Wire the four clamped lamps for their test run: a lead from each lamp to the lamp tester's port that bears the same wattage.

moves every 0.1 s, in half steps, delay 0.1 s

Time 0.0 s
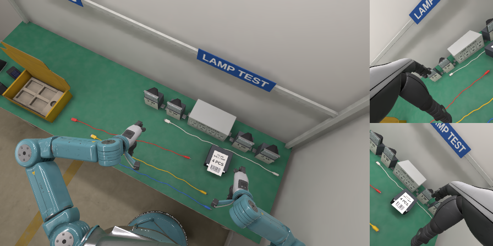C569 R562738274500600500536500593096t515488623i521606624m504606625e604730219 L467731316500600500464500407096t515512623i521394624m504394625e389706299

hold
B500505498
B501516493
B502531488
B503544483
B504553479
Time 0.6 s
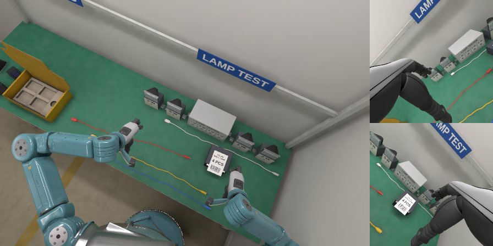C569 R556738276500600500539500592096t515488623i521606624m504606625e598730219 L463731319500600500461500408096t515512623i521394624m504394625e385706303

B504556477
B503553478
B503545482
B502534487
B501519492
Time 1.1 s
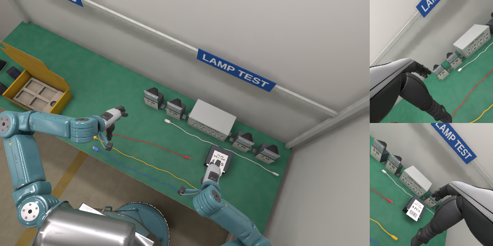C569 R535738283500600500546500589096t515488623i521606624m504606625e571730223 L445731334500600500454500411096t515512623i521394624m504394625e366706325

hold
hold
hold
hold
hold
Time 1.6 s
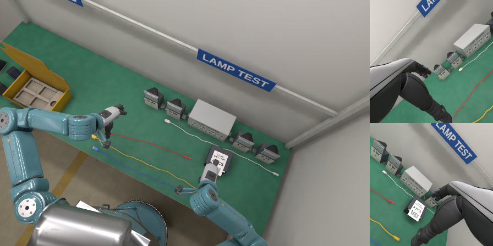C569 R535738282500600500547500588096t515488623i521606624m504606625e570730222 L446731334500600500453500412096t515512623i521394624m504394625e365706326

hold
hold
hold
R500500502498496498500
R502502502493490497500
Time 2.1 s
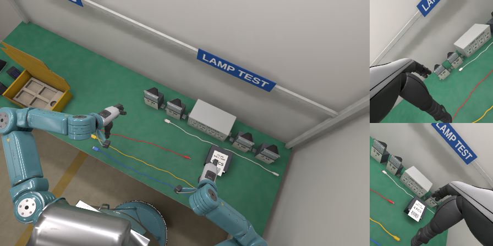C569 R534738283500600499546500589096t515488623i521606624m504606625e570730223 L445731334500600500453500412096t515512623i521394624m504394625e365706326

R503504504487484497500
R505506505483476495500
R508506509481468496500e502484502
R510506508477460497500e504478499
R512504510475454497500e503478504
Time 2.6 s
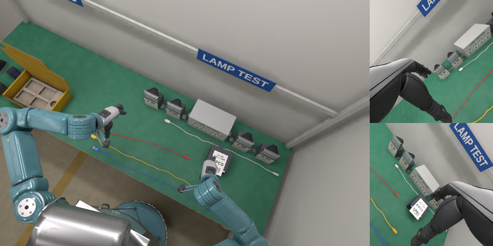C569 R536739284506599484523514596096t515488623i521606624m504606625e570727223 L445731334500600500453500412096t515512623i521394624m504394625e365706326

R513502512477448499500e501478506
R515500515480444500500e503476504
R520496516482442504500e503474504
R522494518485440507500e501474506
R525490521491438508500e501474504
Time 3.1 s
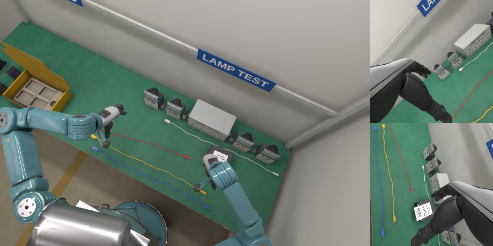C569 R541739287516595472474532591096t515488623i521606624m504606625e571721225 L445731334500600500453500412096t515512623i521394624m504394625e365706326

R528486525498438511500e501472504
R530484527504440511500e502470500
R530482529511444512500e502474498
R533478530517448513500e500474500
R533478530522454510500e500474502
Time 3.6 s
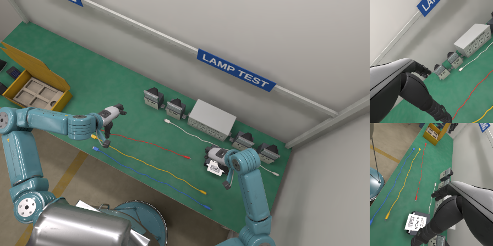C569 R549734295517598486428522566096t515488623i521606624m504606625e571714226 L445731334500600500453500412096t515512623i521394624m504394625e365706326

R533476530524460509500e500478500
R533476530526466507500e500480498
R532476526526472505500e500480498
R529480523523478503500e500484498
R524482520521482502500e500488498
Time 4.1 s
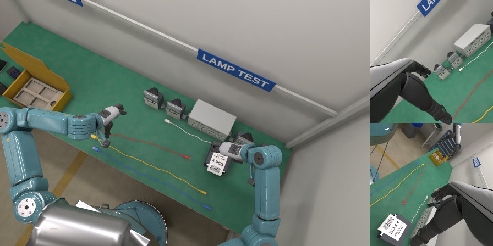C569 R557728303511599513411504545096t515488623i521606624m504606625e571708225 L445731334500600500453500412096t515512623i521394624m504394625e365706326

R519486514516486501500e500490498
R512488510512492500500e500494500
R507494505e500496498
R502498502502498500500
hold
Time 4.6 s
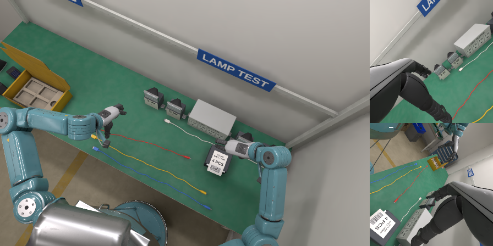C569 R560726306510597522408500539096t515488623i521606624m504606625e571707225 L445731334500600500453500412096t515512623i521394624m504394625e365706326

hold
hold
R500506500e500512502 L500504500e503510504
R500516500e502530508 L500514500e507526507
R500528502e502548512 L500526502e510542510
R500536502e505558513 L503536504e511552512
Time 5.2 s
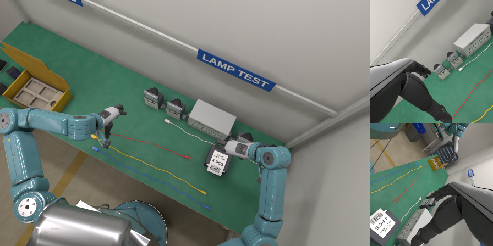C569 R560728306510597523408500538096t515488623i521606624m504606625e571712227 L445733334500600500453500412096t515512623i521394624m504394625e366711327

R500544502e507566513 L500546502e511558514
R500552502e508570511 L500552500498500500500e511564514
R500558502e508572511 L500556502e509566514
R502552500e508566509 L500550502e509560514
R502544500e508558509 L500544500e509554514
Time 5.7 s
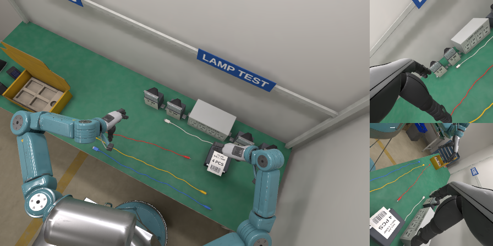C569 R560741306510597523408500538096t515488623i521606624m504606625e573731229 L446747335500600499453499412096t515512623i521394624m504394625e369727331

R500542500498500502500e508556509 L500542500e511550514
R500544500e508558511 L500544500e511552516
R500546502e508560511 L500546500e511554516
R500546502e508560509 L502546500e511554516
R500544500e510556508 L500544500e511550516
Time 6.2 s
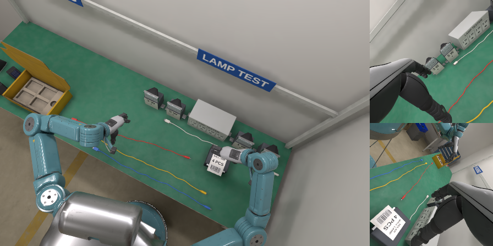C569 R560753306509597522408500539096t515488623i521606624m504606625e575746232 L446758335500600499453499412096t515512623i521394624m504394625e371742335

R500544500e510556508 L500544500e511550516
R500544500e510558508 L500544500e512552518
R500546500e510560508 L500546500e514552518
R500546498e510560508 L500546500e514552518
R500546500e508560511 L500546500e514552518
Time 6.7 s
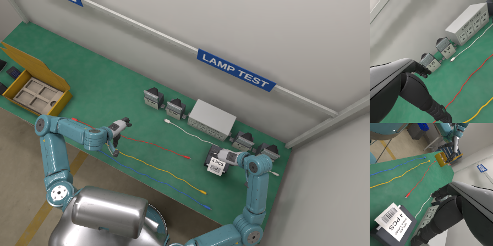C569 R560765306509597522408500539096t515488623i521606624m504606625e578761234 L446770335500600499453499412096t515512623i521394624m504394625e374755339

R500542500e508556511 L500542500e514548518
R500540500e508554511 L500540500e512544518
R500540498e508554511 L500542500e508538517
R498538498e509554513 L501544504498500502500e508538517
R498530498502500498500e509550514 L504542507496500503500e512540518
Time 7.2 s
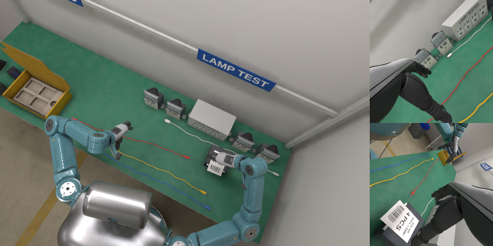C569 R560776306509597522408500538096t515488623i521606624m504606625e580776237 L446782335500600499453499412096t515512623i521394624m504394625e376767344

R500520498e507540515 L504532507e511534516
Re502524510 L503518504498500500500e506520509
R498500498
hold
hold
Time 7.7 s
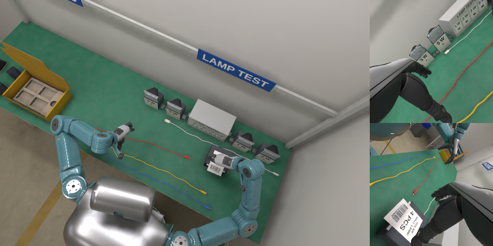C569 R560779306510597523408500539096t515488623i521606624m504606625e581781239 L446787336499600498453497412096t515512623i521394624m504394625e378771346

hold
hold
hold
Rt500496499i500505498m500502499
Rt500488495i500514493m500509495
Rt499481489i500520487m500517489
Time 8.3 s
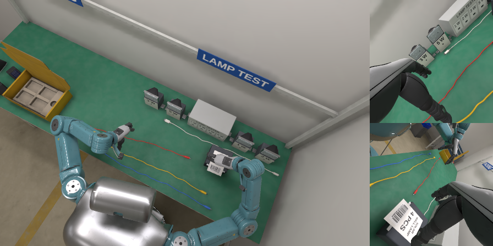C569 R560779306510597523408500538096t515486622i521608623m504607625e581781239 L446787336499600497453497412096t515512623i521394624m504394625e378772346

Rt501480486i500519486m500518487
Rt500486488i500514488m500513489
Ri500506493m500509492
Rt497498497i500502497m500505496
hold
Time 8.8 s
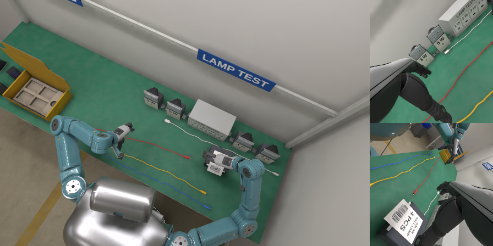C569 R560780306510597523408500538096t515464607i521629608m504629609e581781239 L446787336499600497453497412096t515512623i521394624m504394625e378772346

R502502500t501503502i500496503m500497503
R503514504i500497502m500499501e503500487
R504528507t502513509i499490506m500494502e506502478
R506542511t501502502i500499501m500499501 L500500500
R507552513t500511506i500492504m500495502
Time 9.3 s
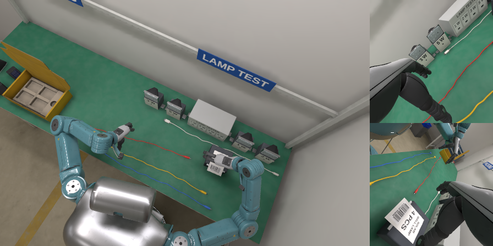C569 R560783307510597523408500539096t515471612i521623611m504626610e582782236 L446787336499600497453497412096t515512623i521394624m504394625e378772346

R506550511500502502500t500495497i500503499m500501501
R506542509t500505503i500496502m500498501
R506528507t500494497i500505498m500502500
R503518505
R500508502
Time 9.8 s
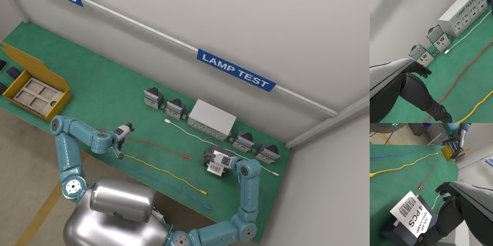C569 R562794309509597523408500539096t515472613i521623612m504625612e581787234 L446787336499600497453497412096t515512623i521394624m504394625e378772346

Rt500497498
hold
hold
R502510500
R502522500500502500500
R502538500
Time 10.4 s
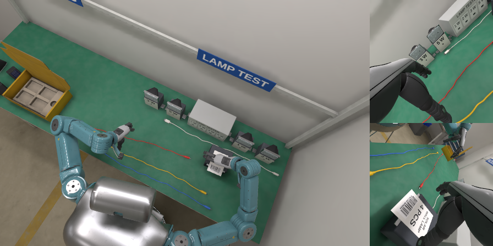C569 R562796309509597523408500539096t515467610i521626611m504626612e581788233 L446787336499600497453497412096t515512623i521394624m504394625e378772346

R502548500500502500500
R500552500
R500546500
R500534498
R500522500
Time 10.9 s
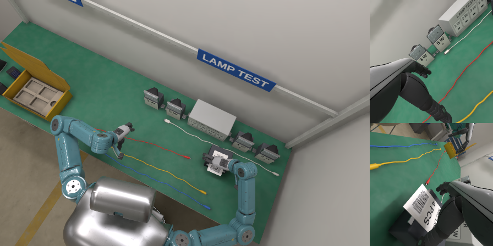C569 R562807309509597523409500541096t515467610i521626611m504626612e580792230 L446787336499600497453497412096t515512623i521394624m504394625e378772346

R500510500
hold
hold
Ri500496503m500497502
Ri500494504m500495504
Ri500494504
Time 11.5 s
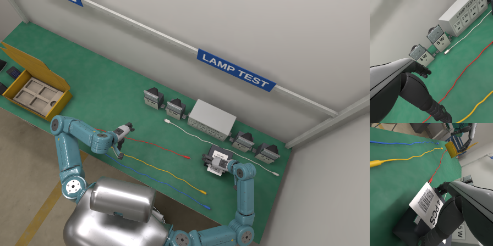C569 R562810309510597523409500541096t515467610i521624612m504625613e580793229 L446787336499600497453497412096t515512623i521394624m504394625e378772346

Ri500495504m500496504
Ri500496503m500495503
Ri500501499m500495503
Rm500495504
Rm500496503
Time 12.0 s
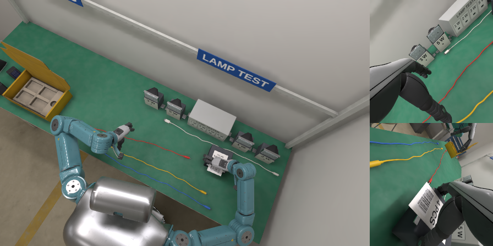C569 R562809309509597523409499541096t515467610i521620615m504617618e580793229 L446787336499600497453497412096t515512623i521394624m504394625e378772346

Rm500496503
Rm500494503
Rt500506504i500497502m500497501
Rt501519510i500488505m500492501
Rt501531514i499479507m500487501
Rt501530512i499479506m500484502
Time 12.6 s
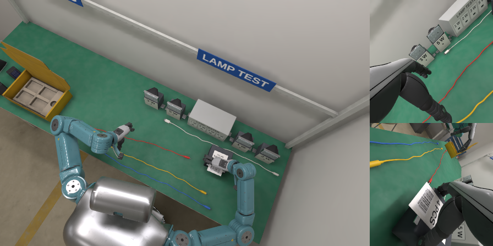C569 R562809309509597523409499540096t515474615i521616616m504614621e580793229 L446787336499600497453497412096t515512623i521394624m504394625e378772346

Rt501526509i500480506m500482503
Rt501528508i500479507m500480503
Rt501527507i500478507m500479503
Rt501527507
R504504499500502498500
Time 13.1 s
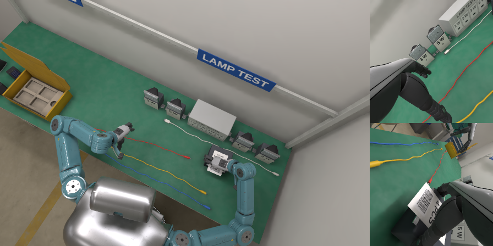C569 R562809309509597523408499540096t514480619i521612618m504611622e580793229 L446787336499600497453497412096t515512623i521394624m504394625e378772346

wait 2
R504500499t502526506
R504496499
R504492499
R504486497t501524506i499478506m500480503
R502478498
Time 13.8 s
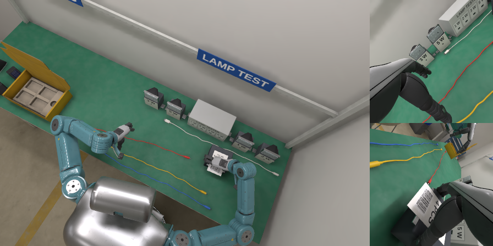C569 R562809309508597522408499540096t515482619i522613618m505611622e580793229 L446788336499600497453497412096t515512623i521394624m504394625e378772346

R502472498
R501470494t500523506m499479502
R498470490t501532507i499480505m500485501
R496472493
R497476496
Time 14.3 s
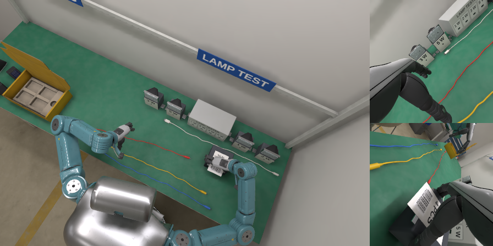C569 R562807308509597522409499540096t519480619i521612618m505611624e581792229 L447787336499600497453497412096t515512623i521394624m504394625e378772346

hold
hold
hold
R494486493
R491488487
